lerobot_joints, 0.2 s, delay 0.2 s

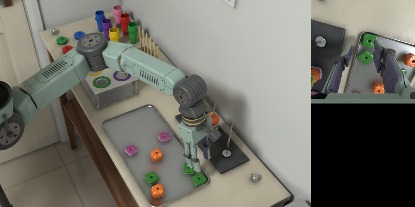R joints -34 97 83 95 81 82 2, 765 -180 79, 10 -21 -97, -90 -44 0, 44. Torso joints 605. Base. Camera 421 -857 1049, 21 68 -70, 95 -30 -1
{"j1.pos": -34.2, "j2.pos": 97.4, "j3.pos": 83.1, "j4.pos": 95.3, "j5.pos": 81.4, "j6.pos": 82.4, "j7.pos": 1.8, "grip.pos": 37, "t1.pos": 604.9, "forward.pos": 0.0, "left.pos": 0.0, "turn_left.pos": 0.0}

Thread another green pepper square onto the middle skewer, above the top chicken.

{"j1.pos": -31.1, "j2.pos": 95.2, "j3.pos": 83.0, "j4.pos": 92.7, "j5.pos": 79.9, "j6.pos": 83.4, "j7.pos": 17.6, "grip.pos": 37, "t1.pos": 604.8, "forward.pos": 0.0, "left.pos": 0.1, "turn_left.pos": 0.0}
